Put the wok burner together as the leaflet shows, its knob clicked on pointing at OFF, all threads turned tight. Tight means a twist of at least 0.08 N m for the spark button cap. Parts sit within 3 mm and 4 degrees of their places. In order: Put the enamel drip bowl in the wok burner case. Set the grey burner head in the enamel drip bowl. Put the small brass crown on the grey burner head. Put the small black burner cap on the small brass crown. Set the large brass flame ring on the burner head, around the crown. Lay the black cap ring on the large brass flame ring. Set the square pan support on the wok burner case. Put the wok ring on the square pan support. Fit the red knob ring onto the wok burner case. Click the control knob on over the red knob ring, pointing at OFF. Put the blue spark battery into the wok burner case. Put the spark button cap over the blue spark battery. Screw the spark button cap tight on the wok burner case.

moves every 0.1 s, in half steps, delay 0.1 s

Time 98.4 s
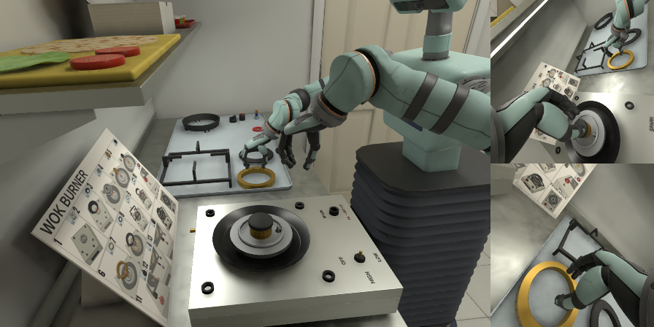C528 R502618474500600499401500516036t512515605i520564606m505562606e548584542 L522568385501600500587499450018t512476604i519446606m506446605e604546343

R504518502t500502499i500497499m500498499
R504518502t501508499i499496499m500496499
R505518504t500502500i500501500m500500499
R504518502i500501500m500501500
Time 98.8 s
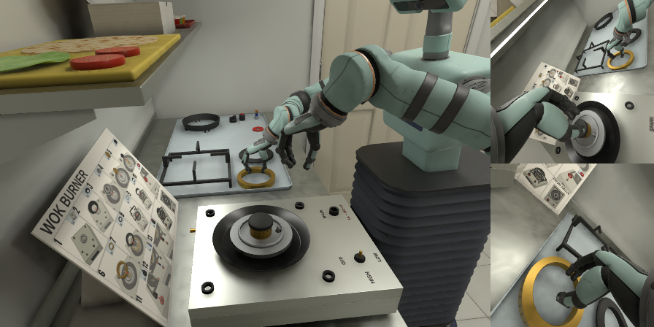C528 R502622474500600500401500516027t513519604i520559605m505559605e549586542 L522568385501600500587499450018t512476604i519446606m506446605e604546343

R502518503
R502514503
R504510502
R501506502
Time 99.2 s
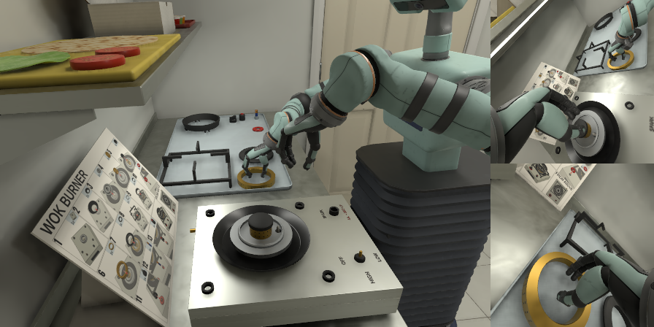C528 R503627474500600499401500516029t513518605i520560605m505560605e550588542 L522568385501600500587499450018t512476604i519446606m506446605e604546343

R501502502
R504500502500502500500
hold
R501498502
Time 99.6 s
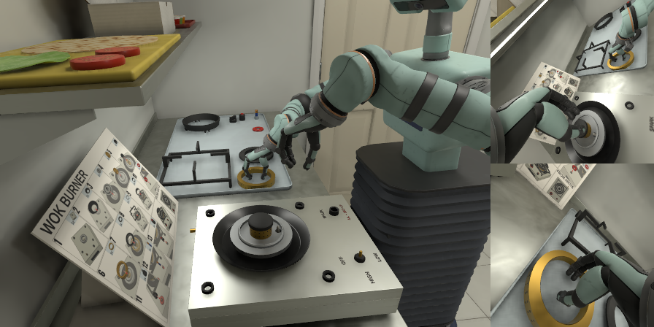C528 R503628474500600499401500517029t513518605i520560605m505560605e550589542 L522568385501600500587499450018t512476604i519446606m506446605e604546343

hold
hold
hold
hold
R510496513
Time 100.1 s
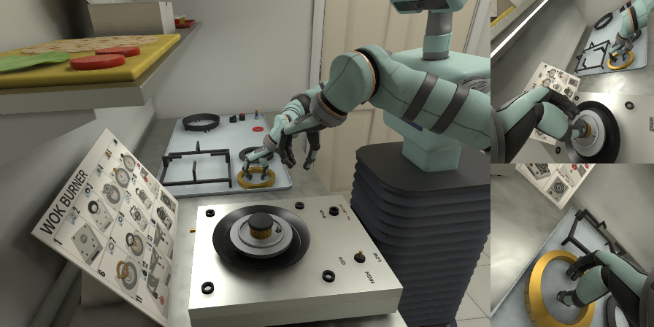C528 R503628474500600500401500517029t513518605i520560605m505560605e550589542 L522568385501600500587499450018t512476604i519446606m506446605e604546343

R517496525
R518496527
R516498523
R513498518
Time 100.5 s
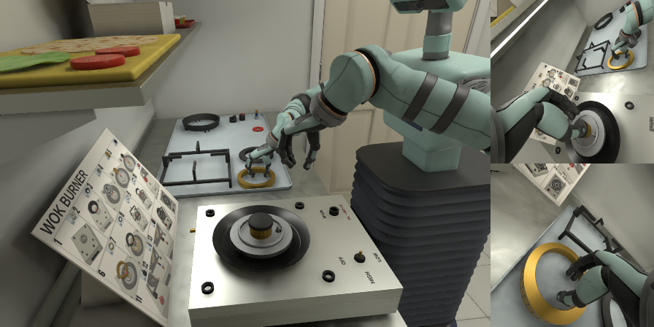C528 R506628479500600499401500517029t513518605i520560605m505560605e552590547 L522568385501600500587499450018t512476604i519446606m506446605e604546343

R512498516
R512496516
R513498518
R520498526t498497500
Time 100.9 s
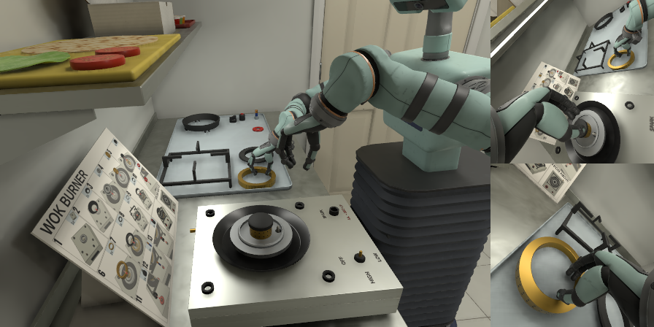C528 R508628482500600499401500517026t516521604i520560605m505560605e553590550 L522569384501600500587499450018t512476604i519446606m506446605e604546343

R524498533t496496500
R521500527t495494500
R515500521t494492500
R509498511t493491500
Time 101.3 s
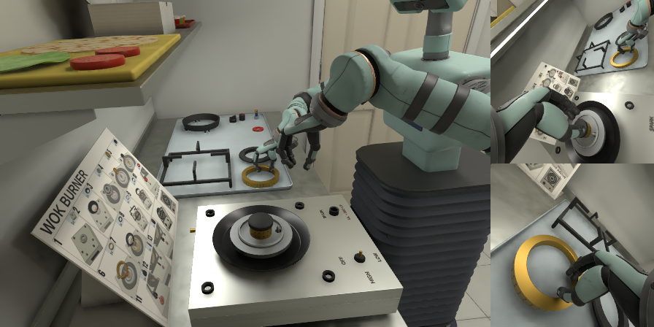C528 R511627487500600499401500517025t516523604i520560605m506560605e555591555 L522568384501600500587499450018t512476604i519446606m506446605e604546343

R501494502t493490501m500502501
R496478493t493490501m500502501e487484489
R493458488
R493444488t499498500
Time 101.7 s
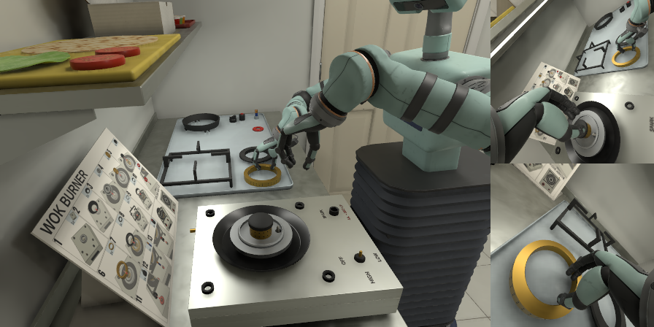C528 R510623485500600500401500517035t509513605i520560605m506561606e553588554 L522568385501600500587499450018t512476604i519446606m506446605e604546343

R494440490t503503500
R496452493t504505500
R498468497
R500484500
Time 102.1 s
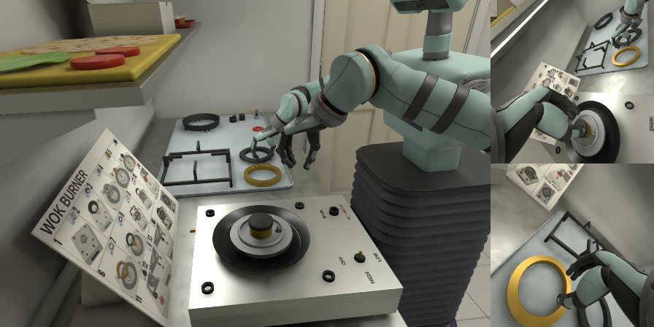C528 R509613483500600499401500517031t512517605i520560605m506561606e550583552 L522568384501600500587499450018t512476604i519446606m506446605e604546343

hold
hold
R509496499502490503500 L500508521501512502500t500505500i501494500m500494500
R514496496501480506500 L497522539503526505500t500506500i501493500m500493500
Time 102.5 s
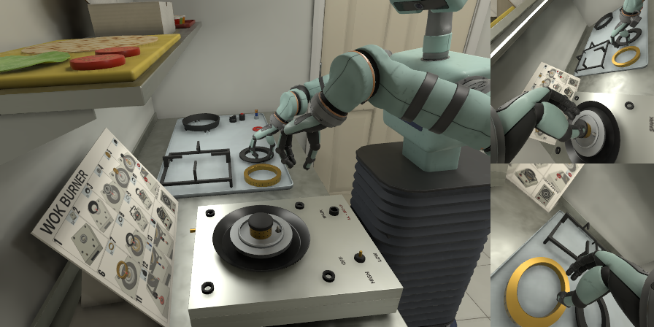C528 R509613483499600500401499514031t512518605i520560605m506561606e550583552 L522569386500600500585500447020t512477605i520445606m506445605e603547343

R518498494501470509500 L494536557505540509500
R523498491500462512500 L492546574508552509500i500498500
R527498491498458513500 L491554584509560508500
R527498491498454513500 L489556589511564507500
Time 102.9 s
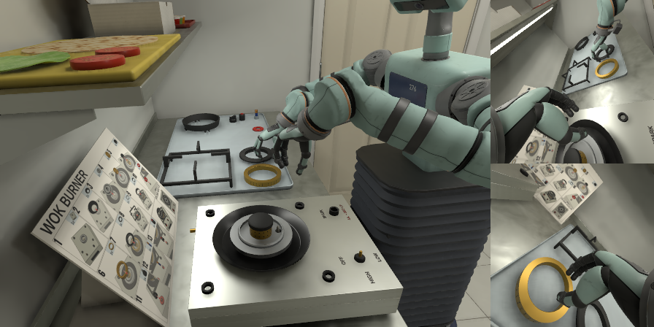C528 R514613481491600499401491487031t512518605i520560605m506561606e553585558 L519580401495600506559508420030t512482604i520439606m506439605e595559346

R529498490496452514500 L488558590513566506500
R529498490494452513500 L486558591515566505500
R530498492494452513500 L486558591515564505500
R528498493493452511500 L486560591515564503500
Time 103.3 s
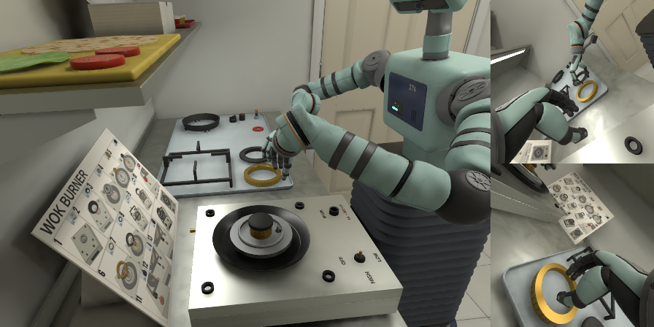C528 R519613478482598491414480453031t512518605i520560605m506561606e557586567 L516594421498598519513519403030t512482604i520440606m506439605e580574359

R527498491492452509500 L488560590514564501500
R527498491490454510500e519486537 L487558589513562499500
R525498492489458509500 L486550580512558497500
R520498495491464505500 L489544569510550497500
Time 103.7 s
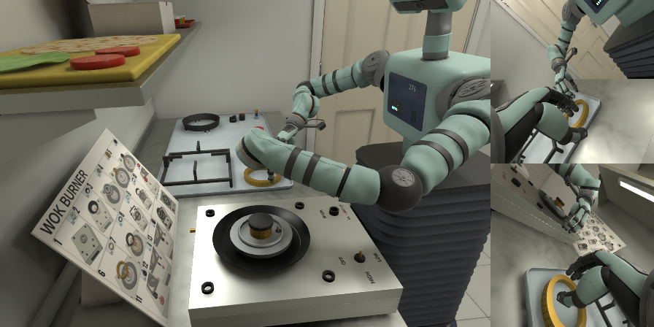C528 R525613475480595478438470428031t512518605i520560605m506561606e562583575 L513607441511595528467530411030t512482604i520440606m506439605e565580382

R516498495493472504500 L493532552506536499500
R511498496495480503500 L497520534504524500500e475496580
R507496496 L500510516503512501500e486500552
Le495498519
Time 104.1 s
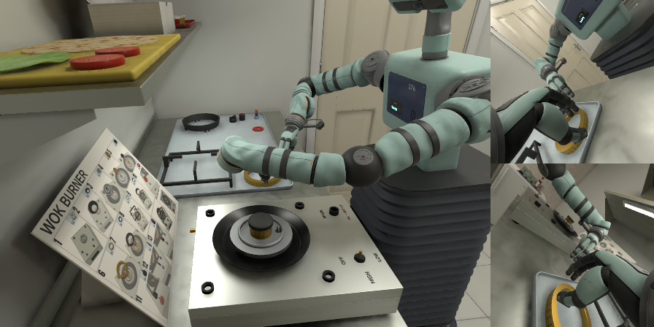C528 R527613475481594471450466420031t512518605i520560605m506561606e563581578 L511613450518594529449535421030t512482604i520440606m506439605e558579399

R503498498500500500500 L503496498498500501500
L502496496
hold
hold
R502496499
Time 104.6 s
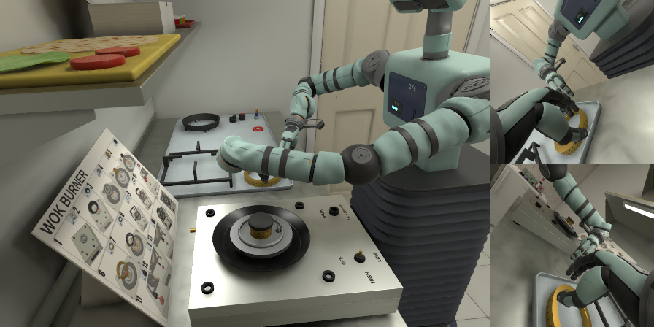C528 R527613475482594471450466420031t512518605i520560605m506561606e563581578 L511613450518594529449534421030t512482604i520440606m506439605e558579399

R502496496
hold
hold
hold
B502496500
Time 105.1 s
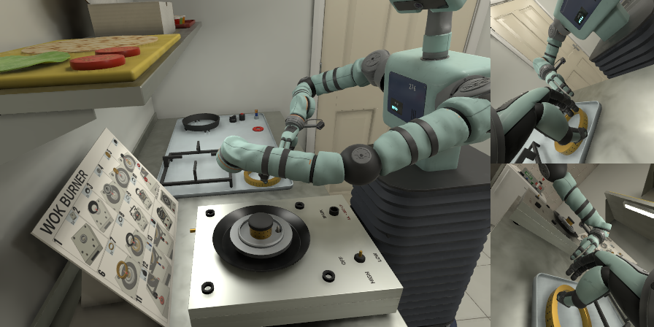C528 R527613474481594471450466420031t512518605i520560605m506561606e563581578 L511613450518594529449534421030t512482604i520440606m506439605e558579399

B508485500
R499498503 B516472500
B520465500
B520465499
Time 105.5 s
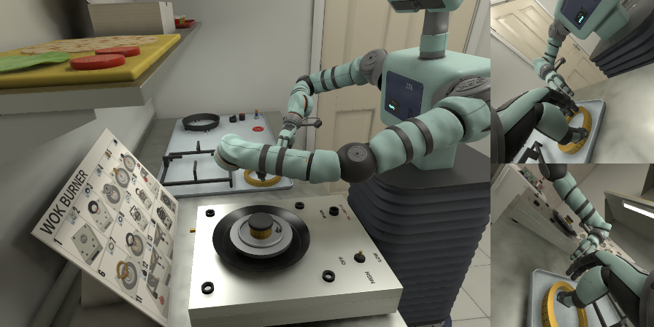C528 R522612481481594472450466420031t512518605i520560605m506561606e556581588 L507612456518594529449534421030t512482604i520440606m506439605e551578410

B515473499
B507487500
hold
hold
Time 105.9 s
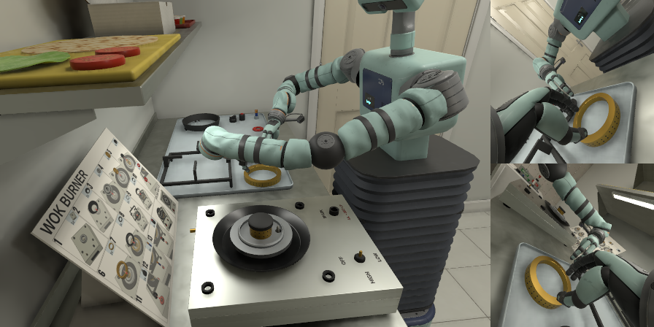C528 R514613493482594471450466421031t512518605i520560605m506561606e551581594 L499613468519594528449534421030t512482604i520440606m506439605e547579415

hold
hold
hold
hold
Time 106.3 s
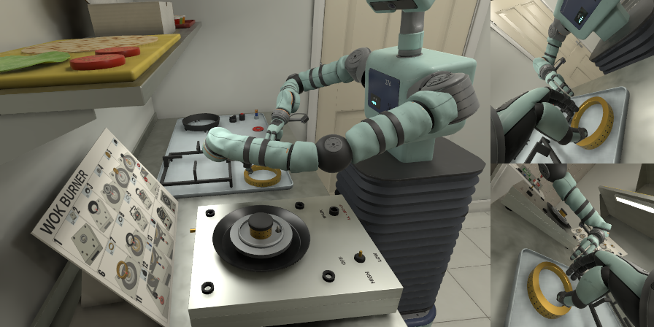C528 R516613490481594472450466420031t512518605i520560605m506561606e551581594 L500613466518594529449534421030t512482604i520440606m506439605e547579416

hold
hold
hold
hold
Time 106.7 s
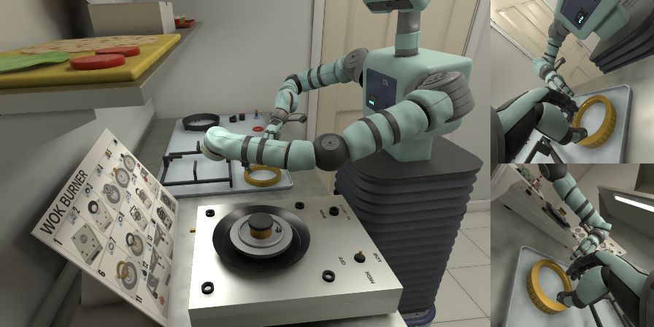C528 R516613491481594471450466420031t512518605i520560605m506561606e551581594 L500613466518594529449534421030t512482604i520440606m506439605e547579416

hold
R501510502 L503510501
R504522502 L505522501
R505534501 L507534500e503520521
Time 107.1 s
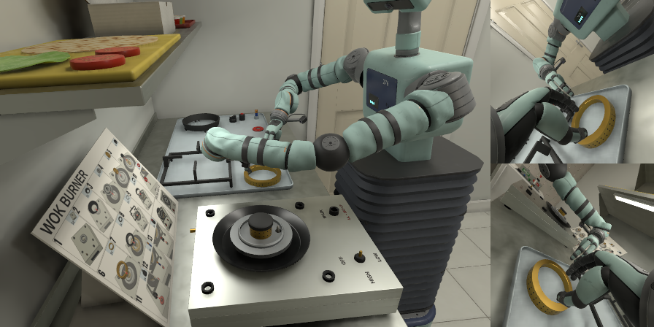C528 R516615491482594471450466420031t512518605i520560605m506561606e552582594 L500615466518594529449534421030t512482604i520440606m506439605e547580416

R504544500 L505542501
R503542501 L505542501
R503536501 L504536500
R503526501 L503524498
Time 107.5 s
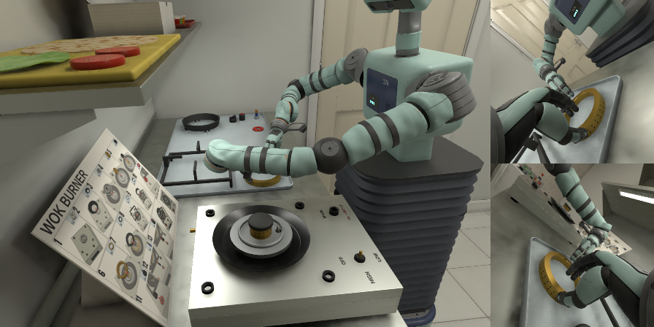C528 R516624491482594471450466420031t512518605i520560605m506561606e555588594 L500624467518594529449534421030t512482604i520440606m506439605e548584421

R502516499 L504514500
L504506500
R502504499
L502504499
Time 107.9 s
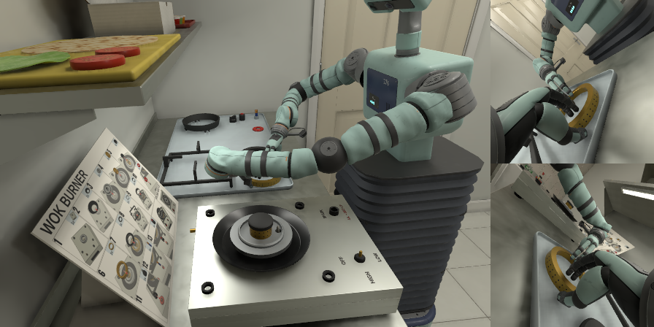C528 R516627492481594471450466420030t511519604i520560605m506561606e556589593 L501627467518594529449534421030t512482604i520440606m506439605e548584422

Rt502499500 Lt501500500
hold
Rt502499501 Lt501502501
hold
hold
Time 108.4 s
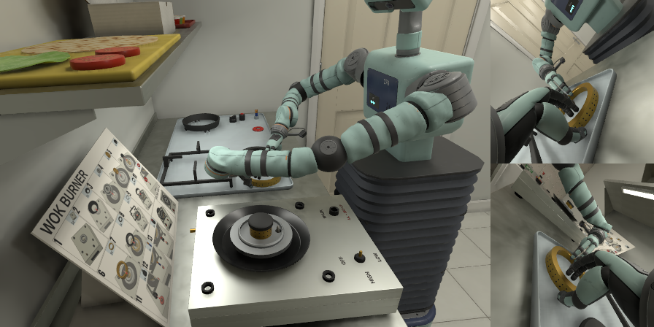C528 R516627492481594472450466420029t512519604i520560605m506561606e556589593 L500627467518594528449533421029t513481604i520440606m506439605e548583422

R501506497t501504500i500496500m500495499 L505506501t500497500i500505499m500505500
R501508497 L505508504i500505500
R501508497497502499500t501501500i500501500m500499500 Li500502500m500501500
Rt501506499i500499500m500498500 Lt501485497i499506499m499504498
R498508497t502511498i500497499m500496499 Lt503474492i498512496m499510496
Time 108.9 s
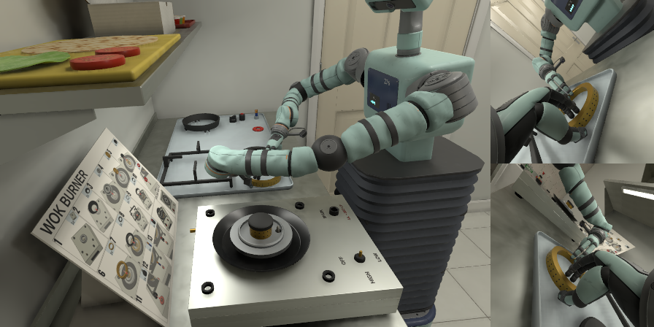C528 R516627492482594471449466421025t511520604i520558605m506558605e556590594 L500627467517594528449533420025t513480604i520444605m506443605e547583423

Rt502514497i499494499m500494498 Lt503471488i498514495m499513495
Rt502511497i499495499 Lt499507502i501496501m500497502
Rt501509498i499496499m500497499 Lt500502501i500500501m500499501
Rt502514496i500495499m499495498 Lt501494499i500504499m500503499
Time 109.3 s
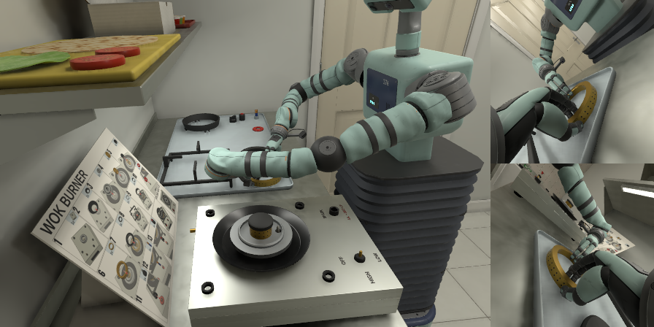C528 R516628492482594471449466421012t513528603i519553604m506553604e556590594 L500628467518594528449534421012t513471603i520446605m505446604e548584423

Lt502486495i499509497m500507497
Rt502514495i500494499m499493498
Rt502515495i499493498 Lt502485495i499508498m500507498
hold
Rm500493497
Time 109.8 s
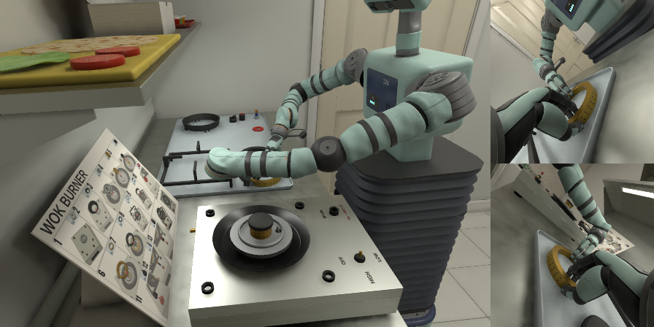C528 R516628492482594471449466421010t513529603i519552604m505552604e557590594 L500628467518594528449534421010t513470603i520448605m506448604e548584423

R501498497 L504498500
R500496496 L504496500
R500494496 L504494500
R501488497 L505488501
R501478497 L505478501
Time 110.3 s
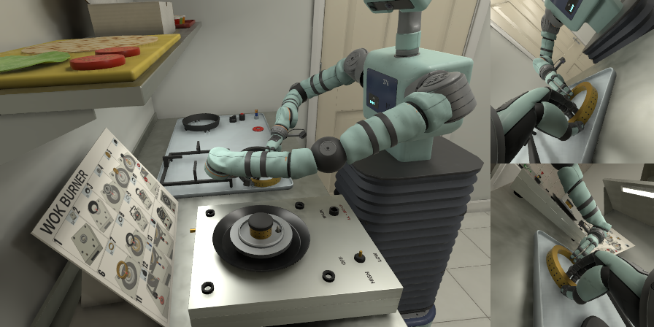C528 R516628492482594471449466421010t513529603i519552604m505552604e556590594 L500628467518594528449534421010t513471603i520449605m506448604e548584422

R502466496501498502500 L506466499
R502452492 L508452493502498499500t502483493
R500442479498492501500 L509442476502492499500
R495434456498482501500 L514438448500482500500
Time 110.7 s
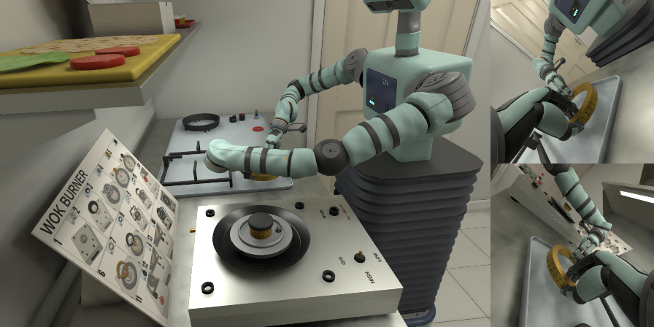C528 R516619490482594471452466419010t513529603i519552604m505552604e552585593 L501619465517594529452534419010t513471603i520448605m506448604e549584415

R491436433500474500500 L520440423500474500500
R491446417500470500500 L524450405502470499500
R489452409498466501500 L527456399503468498500
R489454409498464501500 L527458399502466499500
